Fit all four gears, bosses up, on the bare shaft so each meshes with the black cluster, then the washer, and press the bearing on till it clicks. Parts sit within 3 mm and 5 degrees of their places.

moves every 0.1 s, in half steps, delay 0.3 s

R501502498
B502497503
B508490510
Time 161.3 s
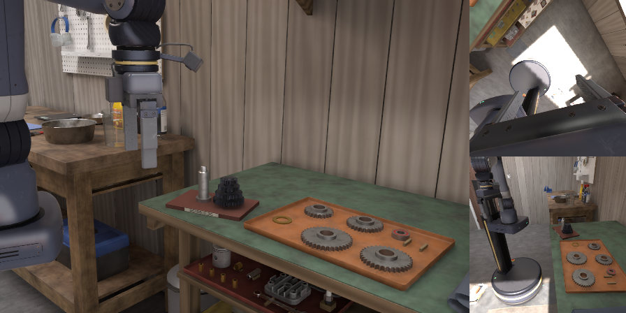C514 R462540413501600500542500409110e395459454

B516480519
B524471528
B531463536
B536458541
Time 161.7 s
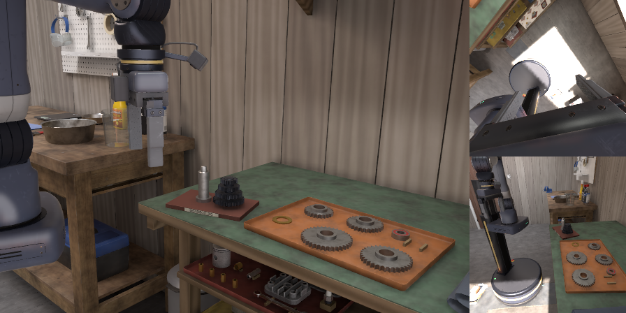C514 R466540414501600500544499410110e397459454

B539452544
B542450547
B542452548
B539455546
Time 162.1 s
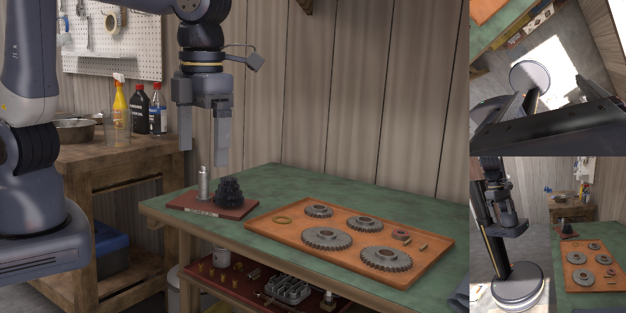C514 R491540416501600500554500416110e415458450

R493500502 B535458542
B529464536
B523473528
B516482519
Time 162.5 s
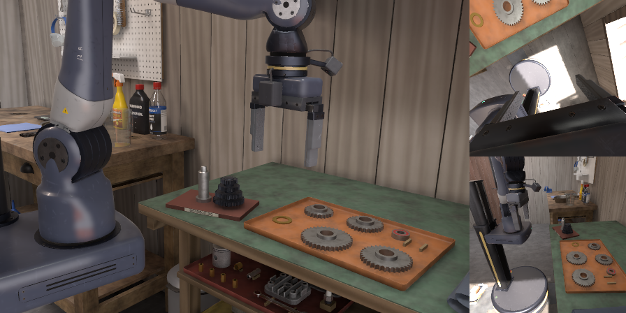C514 R522541423500600500565500424110e439458448

B507492508
hold
hold
hold
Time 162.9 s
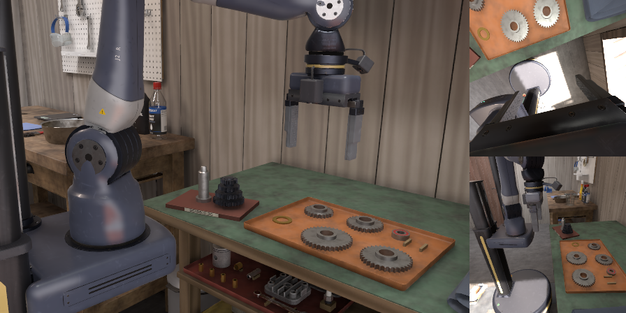C514 R536541431500600500571500429110e453458448

hold
R502506522
R508512548500498500491
R515520574500492500500
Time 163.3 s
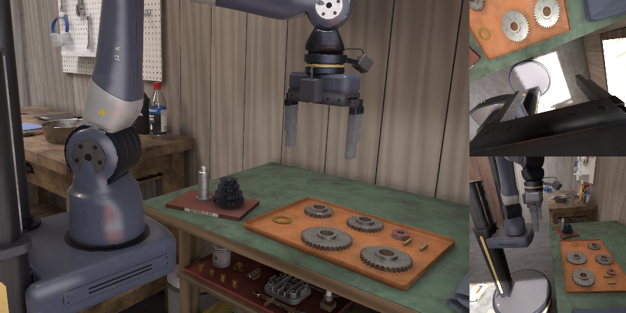C514 R536540430501600500571500429110e454458448

R519524592500488500482
R522528602500486500500
R523530605500486500489
R522532602500484500500
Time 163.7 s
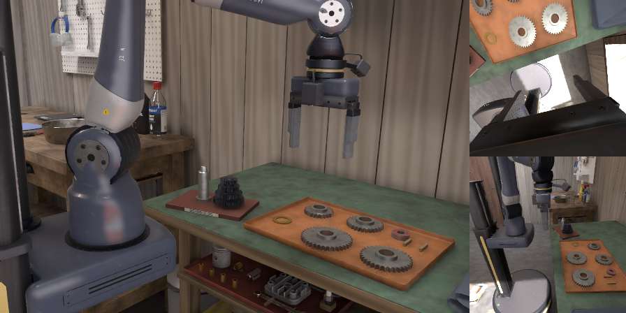C514 R538543442500600500573500432097e456458450

R522534602501482498489
R522538602501480498500
R522538600502480501491
R522542600502480501500
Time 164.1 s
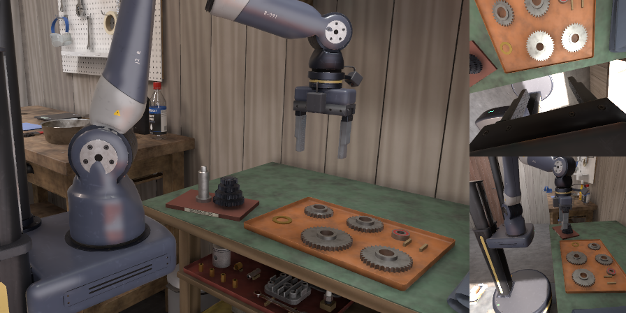C514 R543550464500600499581499441077e462460455

R519544597500480500493
R519548597501480498500
R521550593503482499500
R520558591502482501500
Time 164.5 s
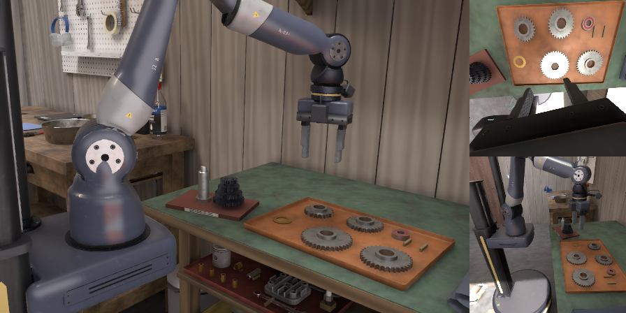C514 R548558486500600499589500453059e472464463

R519562586500484500500
R517570579501486498500
R512574564501488498500
R507574543503492499500
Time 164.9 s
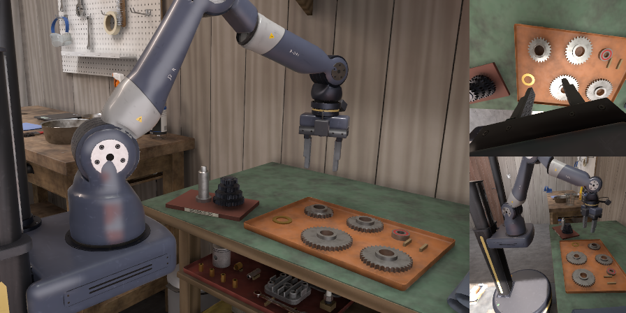C514 R553570506499600499594500466057e482471474

R504568525503494499500
R501548509
R499532504
R497518501
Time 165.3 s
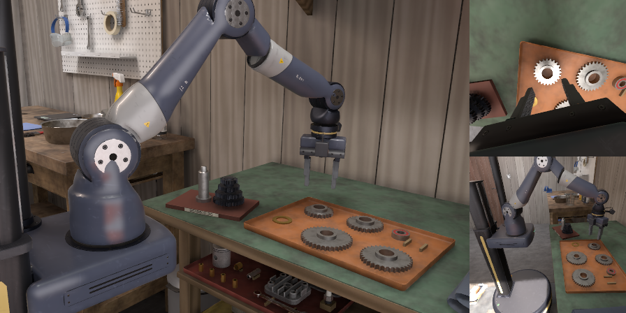C514 R556586518500600500596500474057e491482484

R496508499
hold
hold
R497500501
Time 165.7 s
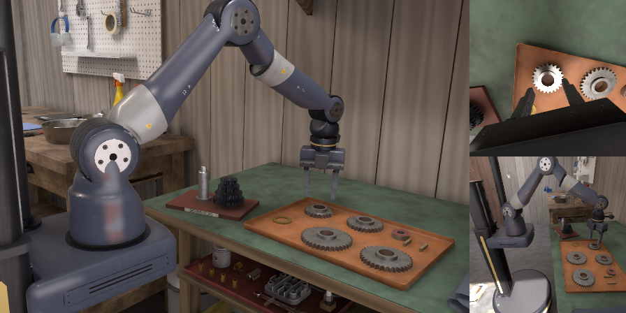C514 R556592519500600500597500475057e494485486

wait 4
R496502500
hold
R496500500
hold
hold
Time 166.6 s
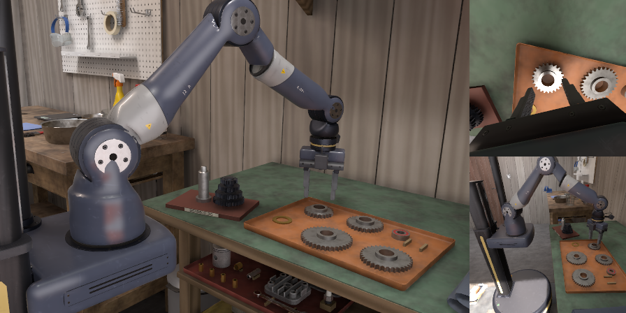C514 R556592519500600500597500475057e494485486

R499512502
R502524505
R502530505
R499530502
R496524499
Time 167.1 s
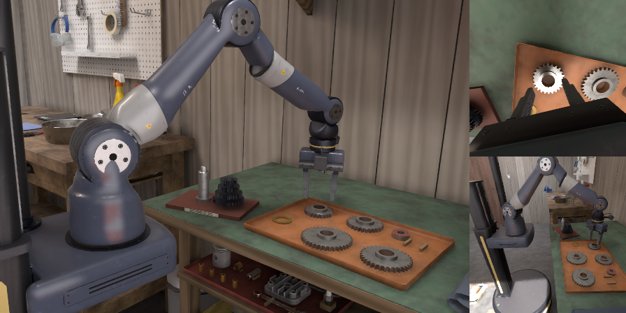C514 R556594520500600500597500475057e494486486

R496520499
R498512499
R497504501
hold
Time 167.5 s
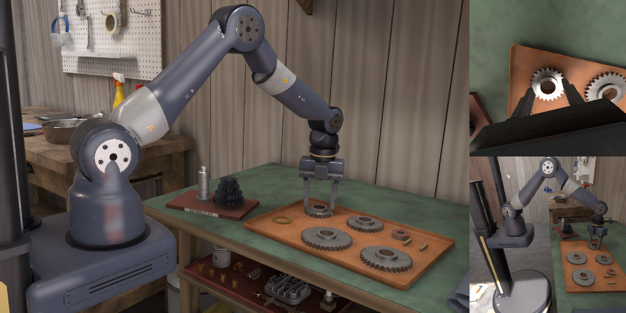C514 R556599520500600500597500475057e496489487

R496500500500500500476
hold
R498500499
hold
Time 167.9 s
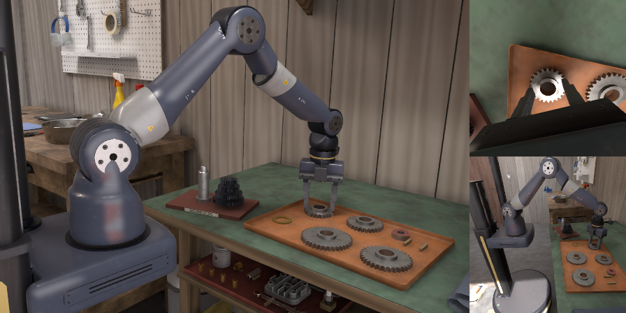C514 R556600520500600500597500475056e497490488

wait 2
R493478502
R484454503
R463432508
R440420512500498500500
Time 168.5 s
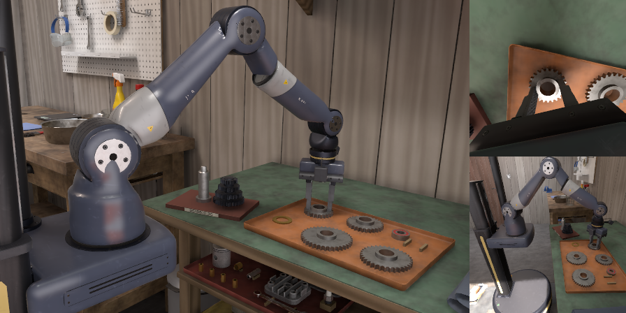C514 R556600520500600500597500475043e497490488

R419422517
R409438520500496500500
R403448519
R399454520499496502500
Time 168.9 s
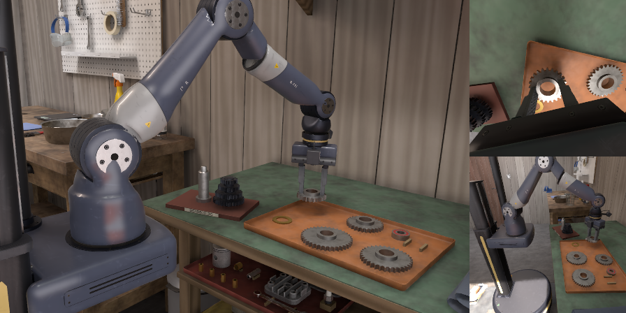C514 R549587521500600500597500475043e488480485

R394460520499494502500
R394466522500494500500
R392472522500494500500
R392476522499494502500
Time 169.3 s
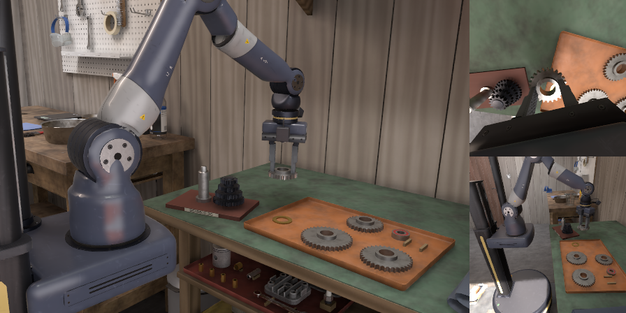C514 R529575525500600500597500478043e473469482

R391480523499496502500
R391484523500496500500
R401490521500496500500
R415498517
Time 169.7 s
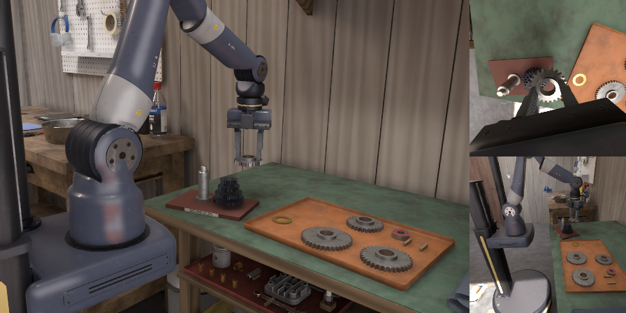C514 R506568530500600500598500482043e458463478

R435506514499498502500
R455512511
R476518506
R490520503
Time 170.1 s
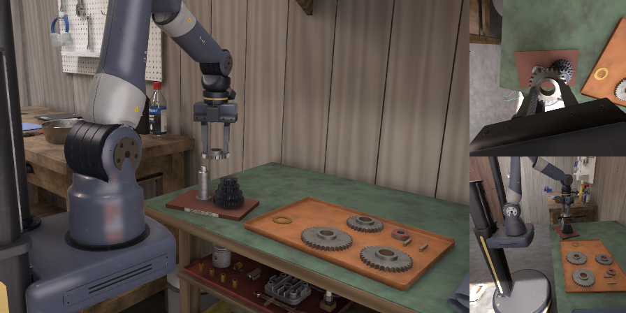C514 R485566534500600500599500485043e449460475

R497516501
R499508502
hold
R497502501
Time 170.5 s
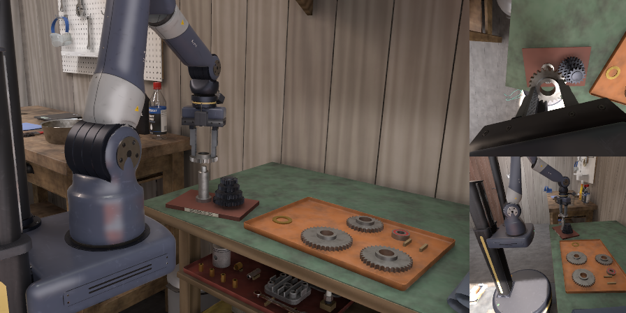C514 R479569535500600500599500485043e448460477

hold
hold
hold
R497510501
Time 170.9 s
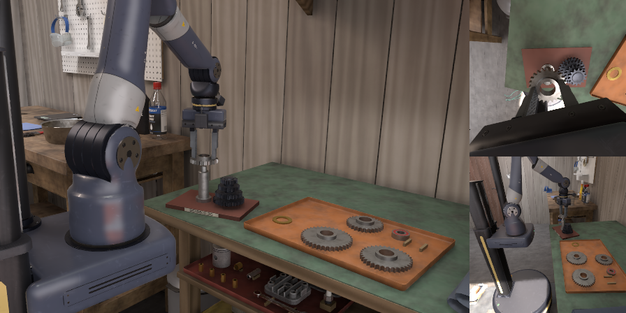C514 R479571535500600500599500485043e448460477

R499520504
R499526504
R497528501
R496530500500502500500
R497530501
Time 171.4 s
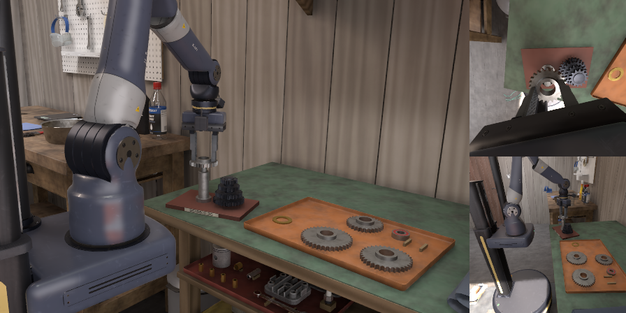C514 R479573535500600500599500485043e449461479

R497530501
R497528501
R497528501
R497530501
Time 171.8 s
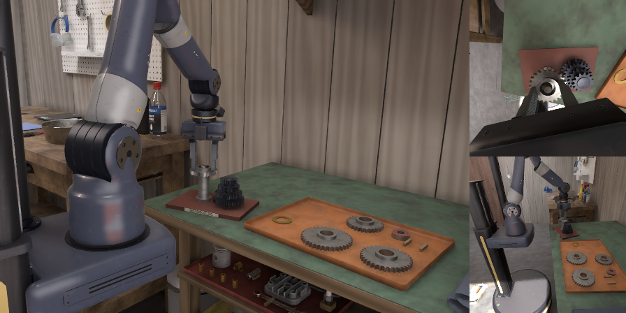C514 R479579535499600500599500484043e451462483

R497530501
R497530501
R497530501
R497528501
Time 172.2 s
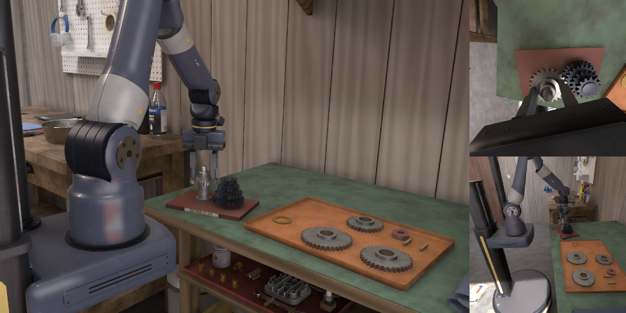C514 R479586535499600500599500484043e453464487

R497524501
R497520501
R497516501
R497514501
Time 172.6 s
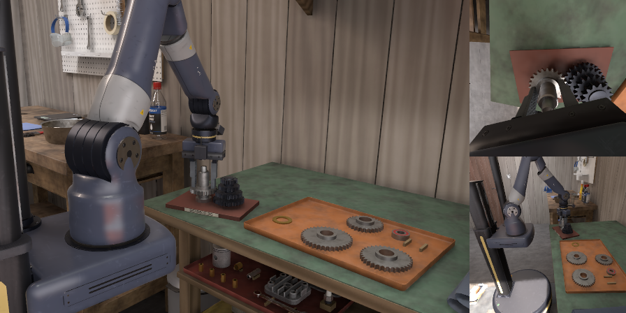C514 R479592535500600500599500484043e455467491

R497510501
hold
hold
R497500501
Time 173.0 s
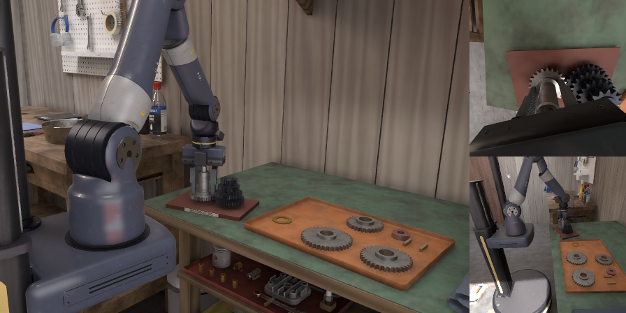C514 R479596535500600500599500484043e456468494

hold
hold
hold
R497502501500500500510
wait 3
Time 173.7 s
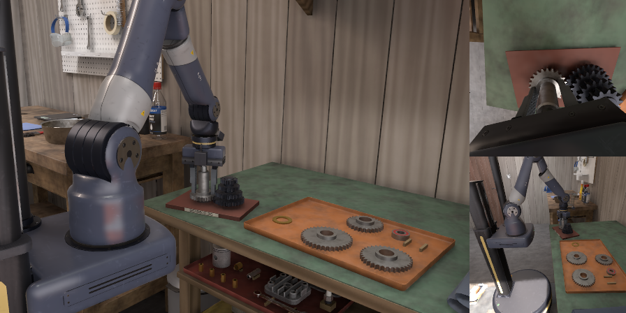C514 R479596536500600500599500484044e456468494

R497494501
R497478501
R500456500
R503428499
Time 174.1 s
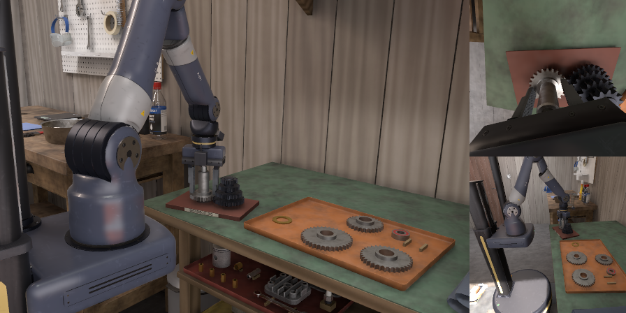C514 R479596536499600500599500484053e456468494

R512414496
R534416489
R556434480500502500500
R578454474
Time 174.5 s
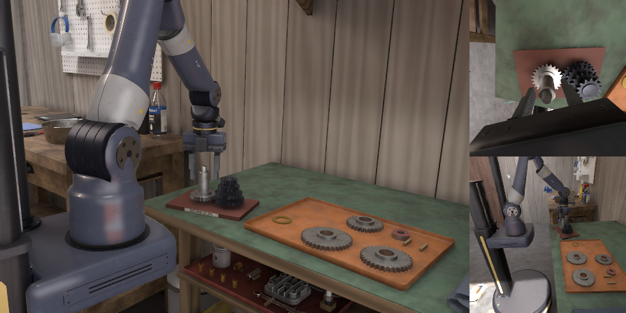C514 R479583535500600500599500484053e453464487

R588472469500502500500
R594488467498504499500
R595496467
R598504466
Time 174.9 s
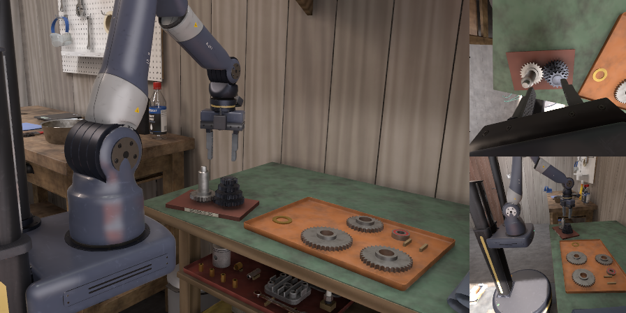C514 R494570530499600501599501483053e452461477

R596510465501502498500
R595514467501504498500
R597518468498504499503
R595522467498504499500
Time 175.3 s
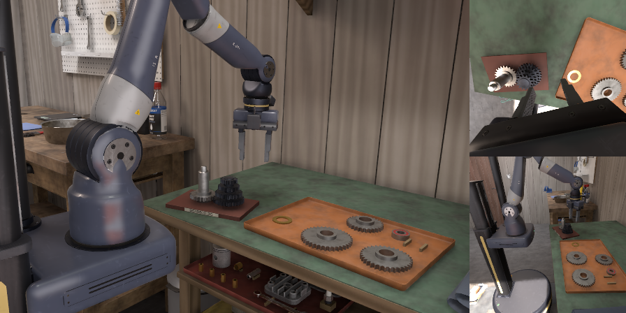C514 R515569523499600500598501482053e461463477

R594524467
R591526468501502498500
R591528468501504498500
R594532467499504497500
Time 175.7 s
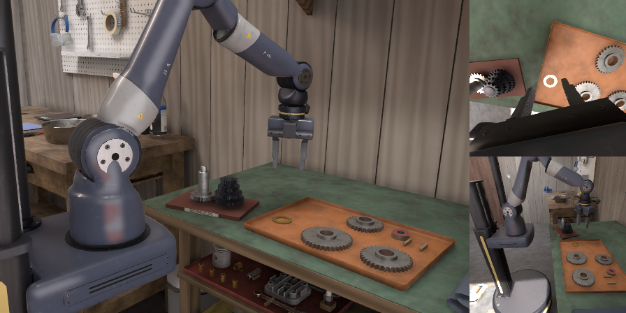C514 R537573515499600500598501479056e474468478

R593534468
R590536470501502498500
R587536468
R579538472501502498500
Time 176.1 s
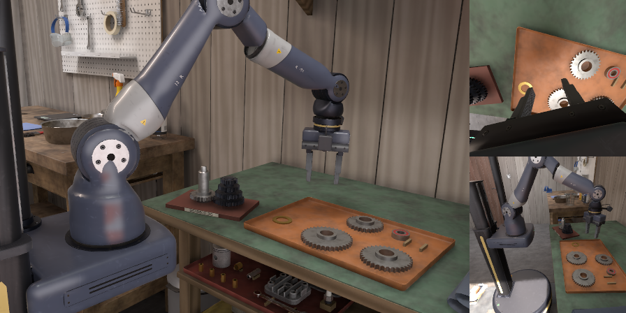C514 R557579508499600500597501477056e488477478

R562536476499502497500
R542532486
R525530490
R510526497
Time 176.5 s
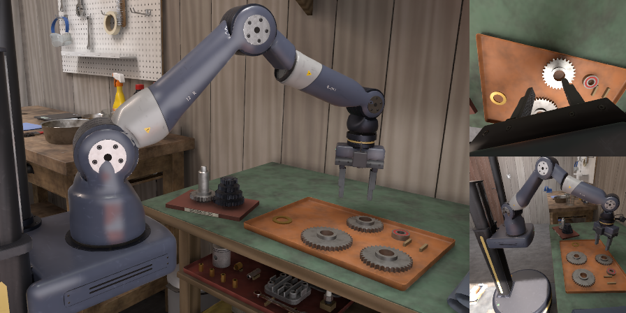C514 R576587502499600500597501475056e502490477

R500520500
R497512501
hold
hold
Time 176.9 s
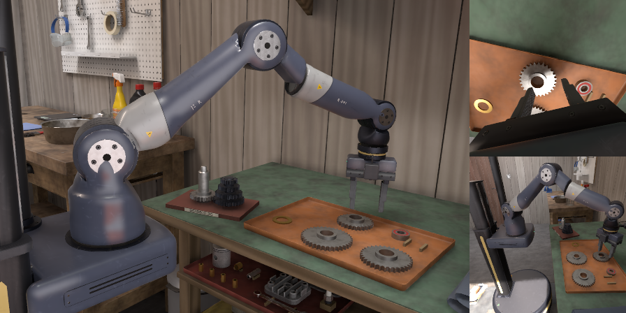C514 R581593500500600500597500475056e508497477

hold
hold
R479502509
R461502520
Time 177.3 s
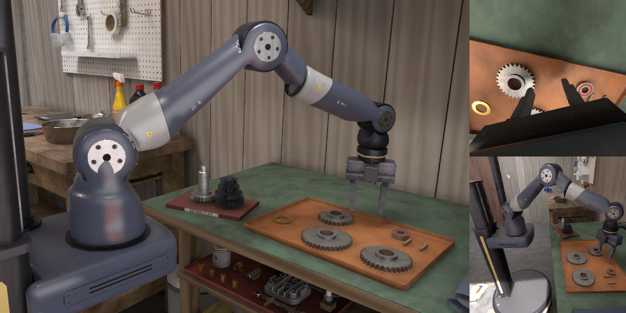C514 R581594500500600500597500475056e508497477

R449502528
R449506528
R463512520
R479514511
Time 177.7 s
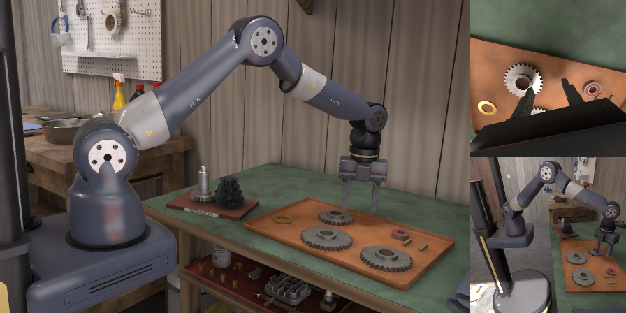C514 R576594503500600500597500475056e506495478

R490510505
R493506502
R496502500
hold
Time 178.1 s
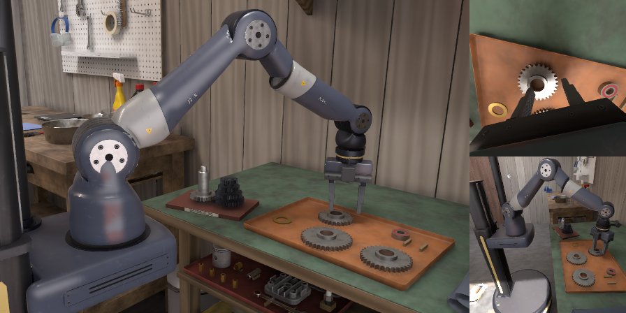C514 R570596507500600500597500475056e502492480

hold
R485494507
R474492514
R476498512
R487506506
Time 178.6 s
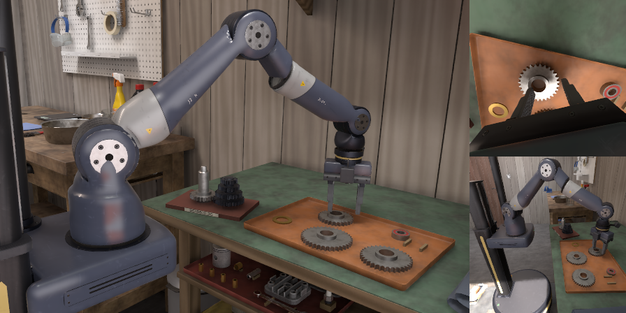C514 R569597507500600500597500475056e502492481

R492506504
R493504502
hold
hold
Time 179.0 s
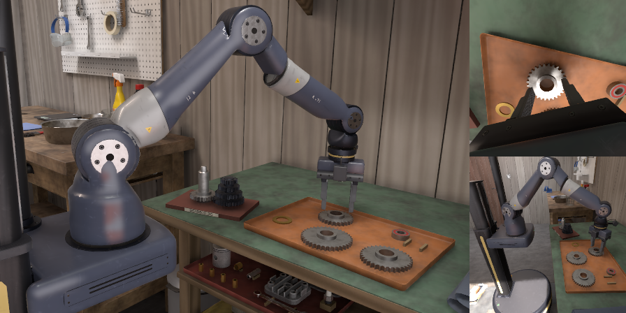C514 R566596509500600500597500475056e500490482

hold
R498508499500502500500
R496516499
R496518500
R497514501
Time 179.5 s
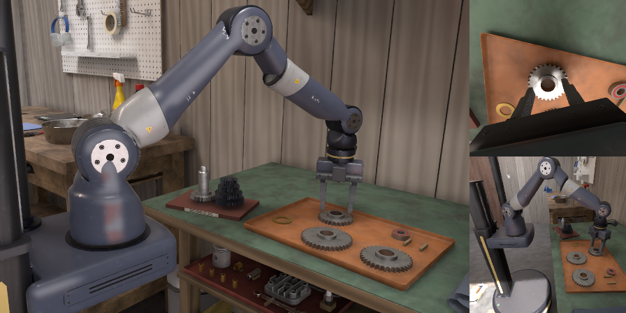C514 R565597509500600500597500475056e500490482

hold
R498502499
R496500499500500500477
hold
